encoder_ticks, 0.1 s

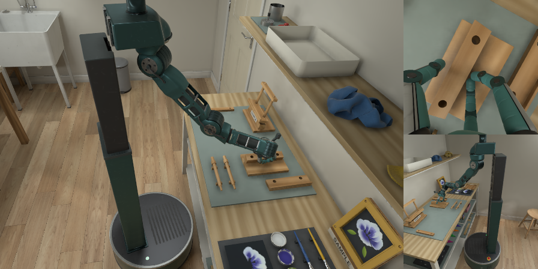R joints 37 39 43 55 -90 56, 578 -201 61, 37 11 -92, -21 -96 -20, 37, tips 0 -63 152, 8 4 153, -8 4 152. Torso joints 743. Base. Camera -144 -913 1035, 33 68 -66, 92 -39 6
2464,2489,2533,2668,1029,2686,37,0,-63,152,8,4,153,-8,4,152,743,0,0,2048

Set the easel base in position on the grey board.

2460,2496,2495,2669,1050,2661,36,0,-64,152,7,4,152,-7,4,152,743,0,0,2048
